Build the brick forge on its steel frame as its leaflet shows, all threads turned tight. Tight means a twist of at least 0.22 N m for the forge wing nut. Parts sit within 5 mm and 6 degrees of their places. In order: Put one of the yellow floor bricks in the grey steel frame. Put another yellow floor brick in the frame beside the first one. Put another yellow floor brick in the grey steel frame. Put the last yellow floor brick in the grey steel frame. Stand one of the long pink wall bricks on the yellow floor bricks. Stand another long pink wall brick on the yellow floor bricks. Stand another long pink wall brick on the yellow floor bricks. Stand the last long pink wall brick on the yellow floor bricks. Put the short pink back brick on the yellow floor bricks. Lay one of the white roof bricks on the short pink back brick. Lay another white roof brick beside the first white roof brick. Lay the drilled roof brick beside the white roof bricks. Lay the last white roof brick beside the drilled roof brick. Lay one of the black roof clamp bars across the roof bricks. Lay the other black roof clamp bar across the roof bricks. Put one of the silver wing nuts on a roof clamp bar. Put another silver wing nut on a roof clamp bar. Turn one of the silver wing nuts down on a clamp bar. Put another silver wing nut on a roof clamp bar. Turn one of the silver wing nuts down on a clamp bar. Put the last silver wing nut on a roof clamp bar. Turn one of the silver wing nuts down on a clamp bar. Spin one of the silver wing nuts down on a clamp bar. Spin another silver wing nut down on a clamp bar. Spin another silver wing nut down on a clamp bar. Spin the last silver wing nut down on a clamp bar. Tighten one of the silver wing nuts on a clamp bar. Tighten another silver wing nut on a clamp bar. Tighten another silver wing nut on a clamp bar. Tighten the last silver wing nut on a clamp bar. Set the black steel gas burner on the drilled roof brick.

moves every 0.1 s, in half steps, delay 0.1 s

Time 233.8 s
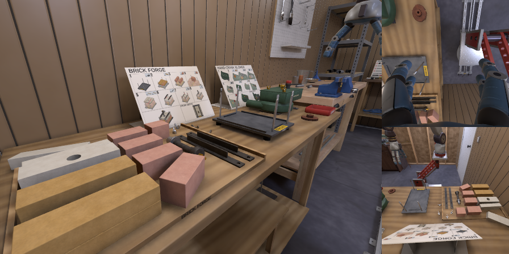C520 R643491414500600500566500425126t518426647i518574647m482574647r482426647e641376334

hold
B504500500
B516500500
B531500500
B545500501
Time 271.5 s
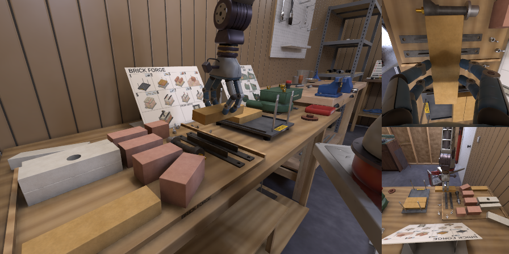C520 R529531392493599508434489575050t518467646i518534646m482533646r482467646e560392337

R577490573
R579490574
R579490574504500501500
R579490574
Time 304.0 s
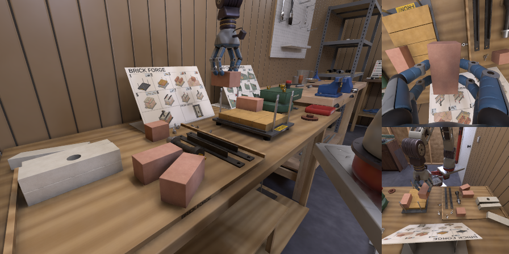C520 R540507436500600499417500444050t518466646i518532646m482532646r482466646e565401355

R543498523502482498500
R520498511500490498500
R506498503
hold
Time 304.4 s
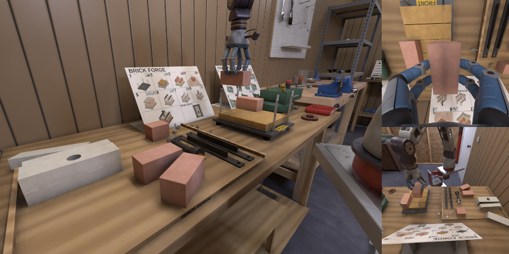C520 R548506440500600500425500434050t518466646i518532646m482532646r482466646e567402357

hold
R498522502
R498548502
R498574502500498500500
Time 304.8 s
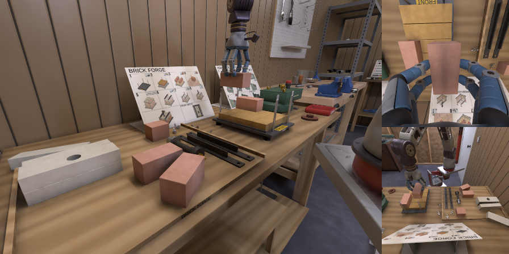C520 R548512440500600500424500434050t518466646i518532646m482532646r482466646e567404359

R500586500
R500590500
R500582500
R500564500
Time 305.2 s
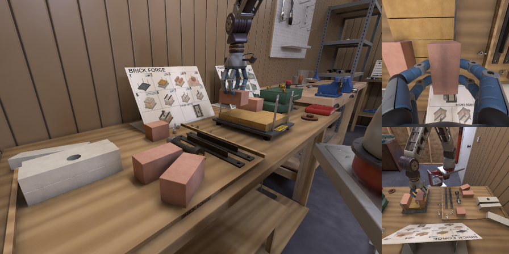C520 R547531441500600500425500434050t518466646i518532646m482532646r482466646e565410367

R500544500
R500528500
R500522500
R500510500
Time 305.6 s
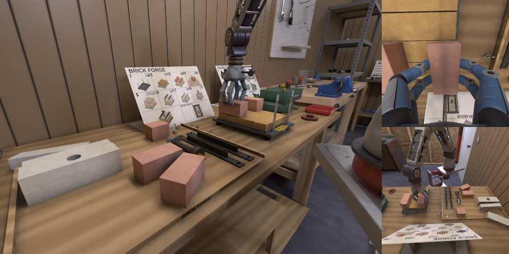C520 R547539441500600500425500434050t518466646i518532646m482532646r482466646e564414370

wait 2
R500506500t500514497i500478495m500478495r500523495
Rt501500500i500499500m500499500r500501500
R500504500t500499500i500501500m500501500r500499500
R500496500
R500474498t499500500
R495452491500504500500t500499500i500500499m500500499r500499500
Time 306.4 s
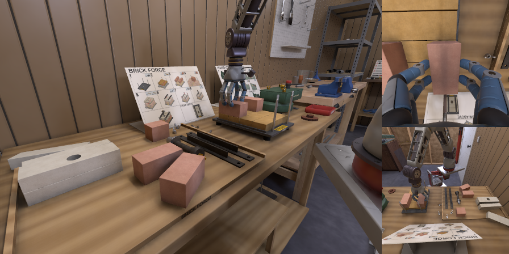C520 R547538441500600500425500434055t519464646i518535646m482535646r482464647e564413369

R482454461500512500500t500496500i500504500m500504500r500496500
R467474428500520500500t500492500i500509500m500510500r500492500
R460488410500526500500t500490500i500512501m500512501r500490500
R457498404500528500500t500489500i500513500m500512500r500489500
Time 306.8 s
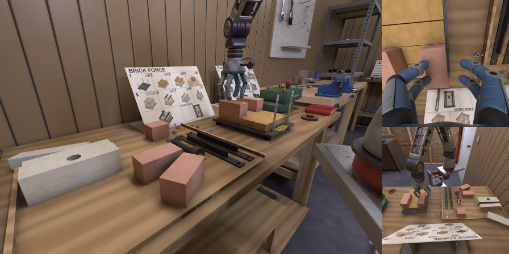C520 R542530430500600501418501443066t518458646i518540646m482540646r482459647e562404358

R457504402500528500500t500489500i500512500m500512500r500489500
R457506404498528502500t500493500i500508500m500508500
R457510404498528502500
R457512404500528500500
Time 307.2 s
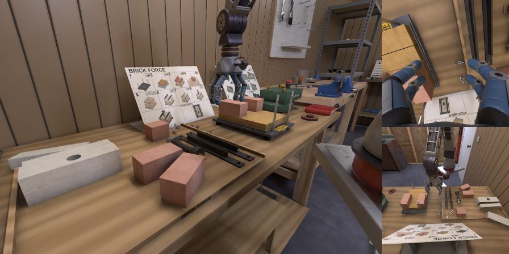C520 R533531409500600500408500462091t518446646i518553646m482553647r482447647e558398347

R455512404500528500500
R456512406498526502500
R456512406498526502500
R456512406500528500500
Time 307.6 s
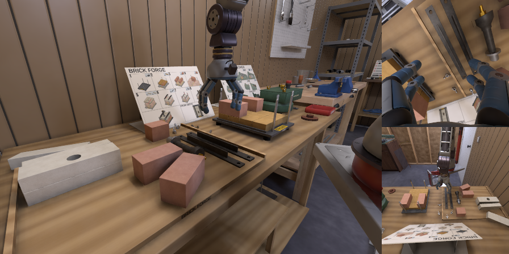C520 R523534388500600500402500481092t518446646i518554646m482554647r482446647e553395338

R457514404500528500500
R457514404498528502500
R456512406498528502500
R456512406498528502500
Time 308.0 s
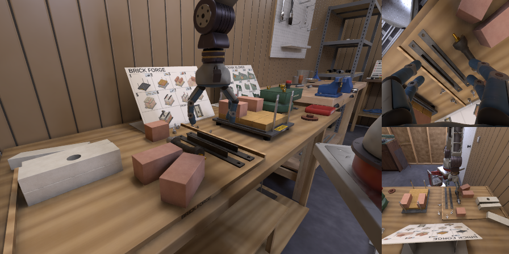C520 R513537367500600501400500503092t518446646i518554646m482554647r482446647e548393329

R456514406500528502500
R456514406500528500500
R456512406498528500500
R460512410498528502500
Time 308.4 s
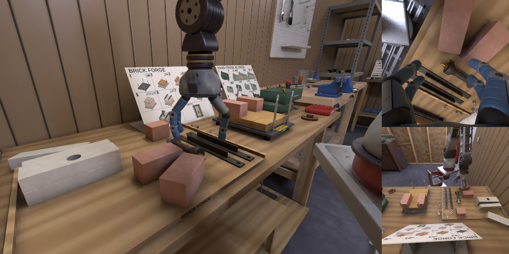C520 R503540346500600501403500524092t518446646i518554646m482554647r482446647e541393320

R467510428498522502500
R476508449498514502500
R486504473498508502500
hold
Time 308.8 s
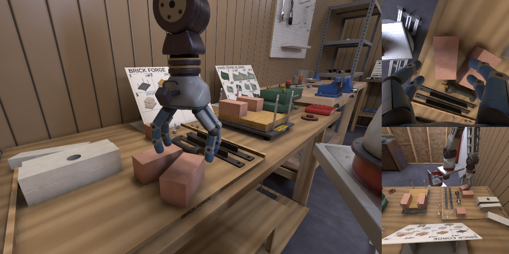C520 R497542331500600500407500537092t518446646i518554646m482554647r482446647e537394315

R500500500500500500500
hold
hold
R498516500t500505500i500498500m500498500r500502500
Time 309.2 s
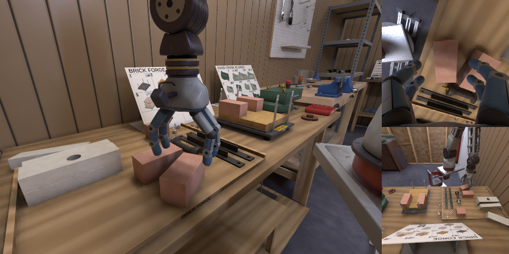C520 R497542331500600500407500538092t518446646i518554646m482554647r482446647e537394315

R498532500500500502500t500509500i500494500m500495500r500505500
R498540500t500511500i500491500m500492500r500508500
R500536500t500509500i500489500m500490500r500510500
R500528500i500489500m500489500r500511500
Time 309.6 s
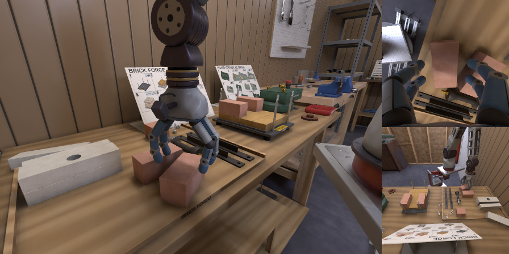C520 R496548331499600500408499538075t518456646i518547646m482548647r482452647e530398318

R500514500t500504500i500489500m500488500r500512500
Rt500504500i500489500m500488500r500512500
Rt500506500i500490500m500489500r500511500
R500500500t500508500i500499500m500495500r500500499
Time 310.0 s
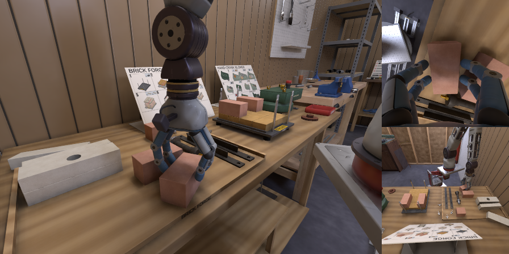C520 R496551331499600500408499538057t518462646i518535647m482535647r482464647e528399318

Rt500505500i500501500m500501500r500499500
Rt500505499i500491498m500491498r500510498
Rt500515497i500473493m500473493r500527494
Rt500526492i500459485m500459484r500540486
Rt500529490i500457482m500457482r500542483
R500496500
R500472500t500528491i500459483
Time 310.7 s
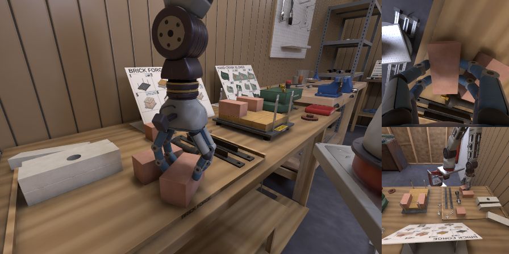C520 R496551331499600500408499538050t518466646i518532646m482532646r482466646e528399318

R502444502
R507420509500498500500
R515408519500494500500
R536420540500488500500
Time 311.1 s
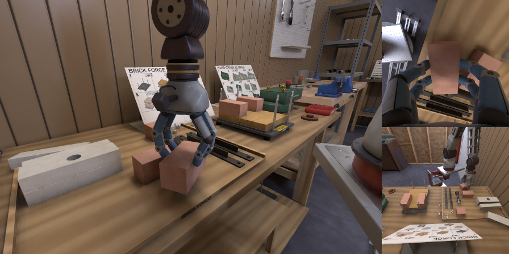C520 R497538332499600500407499537050t518466646i518532646m482532646r482466646e543391313

R555446564500482500500
R563464575500478500500
R567470576500478498500
R568474578500478498500
